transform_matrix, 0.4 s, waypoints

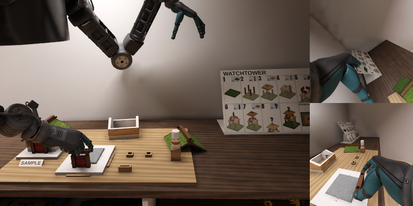R 102 -18 93, 1 57 -82, 100 -2 0, 44, tips 15 8 124, 15 88 125, 6 45 63, -10 43 56. L 487 315 432, 0 0 -100, -100 0 0, 96, tips 15 12 123, 21 -106 124, 4 -106 125, -13 -107 122. Base. Camera 405 -710 456, -6 96 -29, 100 5 -4
right matrix: 0.018 1.000 0.015 0.102 0.822 -0.023 0.569 -0.018 0.570 0.002 -0.822 0.093; gripper: 0.044; thumb: 0.015 0.008 0.124; index: 0.015 0.088 0.125; middle: 0.006 0.045 0.063; ring: -0.010 0.043 0.056
left matrix: 0.000 -1.000 0.000 0.487 -1.000 0.000 0.000 0.315 0.000 0.000 -1.000 0.432; gripper: 0.096; thumb: 0.015 0.012 0.123; index: 0.021 -0.106 0.124; middle: 0.004 -0.106 0.125; ring: -0.013 -0.107 0.122
base: 0.000 0.000 0.000

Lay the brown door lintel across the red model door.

right matrix: 0.015 1.000 0.019 0.102 0.826 -0.023 0.564 -0.018 0.564 0.007 -0.826 0.087; gripper: 0.029; thumb: 0.016 0.019 0.124; index: 0.016 0.076 0.125; middle: 0.006 0.044 0.063
